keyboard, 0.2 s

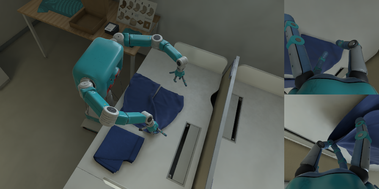R 199 1325 535, 44 89 -12, 48 -12 87, 0, tips 0 -2 123, 75 0 122, 0 5 121, -83 0 119. L 397 1261 992, 7 100 -5, 77 -2 64, 34, tips 0 24 123, 95 0 110, 0 -24 123, -94 0 111. Base. Camera 1392, 6 84 55, 100 -7 0

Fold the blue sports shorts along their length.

R> d9 r1 w9 q1 L> w13 q1 B 0 2 -1.4
